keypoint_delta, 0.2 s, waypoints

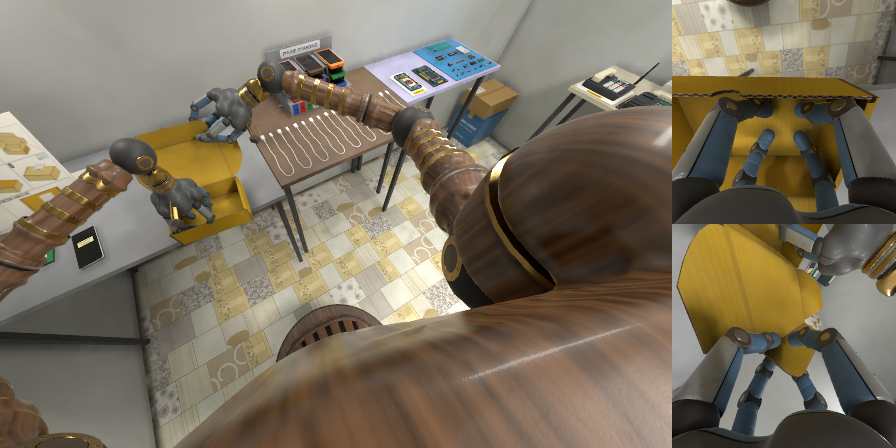R -419 479 593, -86 45 -25, -48 -88 5, 23, tips 0 -20 178, 21 0 179, -10 22 179, -22 0 179. L -461 657 385, 0 100 0, -34 0 -94, 45, tips 0 33 178, 34 -1 178, 3 -31 178, -34 1 178. Base. Head -26 61. Camera 1497, 0 87 48, 100 0 0

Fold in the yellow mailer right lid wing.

R495519501495505527494495515t500499501i501500499m515499500r499500500 L499512498498500496501500505t500501501i500504500m499499500r499500500 B500500500
